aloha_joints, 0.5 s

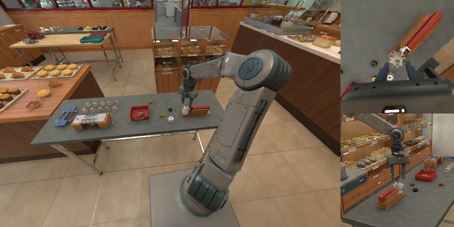R joints 46 33 52 103 -30 60 -115, 546 -61 111, 0 0 -100, -74 -67 0, 46. Torso joints 466. Base. Camera 2 137 636, 66 -11 -74, -16 -99 0
[0.799, 0.569, 0.912, 1.793, -0.516, 1.042, -2.002, 0.42, 0.466, 0.000, 0.000, 0.000]

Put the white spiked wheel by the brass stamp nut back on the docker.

[0.728, 0.487, 0.950, 1.870, -0.461, 1.028, -1.896, 0.42, 0.466, 0.000, 0.000, 0.000]
